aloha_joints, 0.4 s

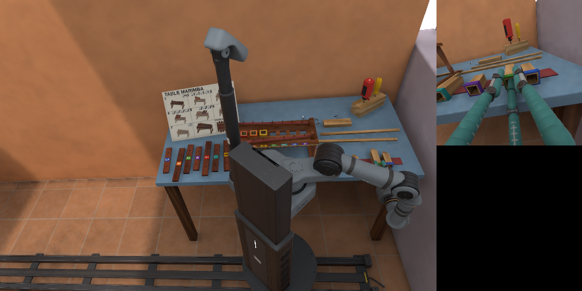R joints 39 23 97 83 38 109 -65, 541 -166 40, 71 71 0, 62 -61 50, 24. Torso joints 745. Base. Camera -547 -501 1329, 36 58 -73, 75 -64 -15
[0.680, 0.396, 1.690, 1.455, 0.664, 1.907, -1.138, 0.19, 0.745, 0.000, 0.000, 0.000]

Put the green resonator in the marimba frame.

[0.680, 0.397, 1.690, 1.455, 0.663, 1.907, -1.138, 0.00, 0.745, 0.000, 0.000, 0.000]
